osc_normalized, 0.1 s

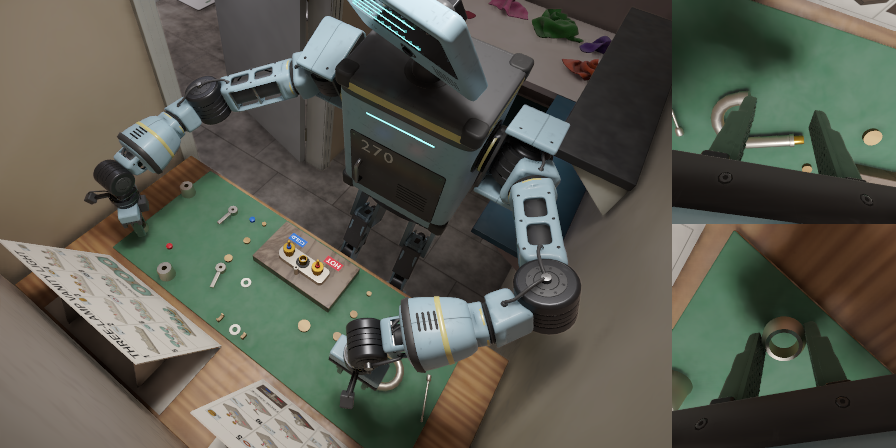R 510 -550 52, 1 0 -100, -59 -80 0, 37. L 522 186 143, 0 0 -100, 4 -100 0, 50. Base. Camera 785 244 1058, -51 -29 -81, -57 82 7

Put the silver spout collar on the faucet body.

[-0.046, 0.108, 0.075, 0.000, 0.000, 0.000, 0.43, 0.000, 0.000, 0.000, 0.000, 0.000, 0.000, 0.10, 0.000, 0.000, 0.000]
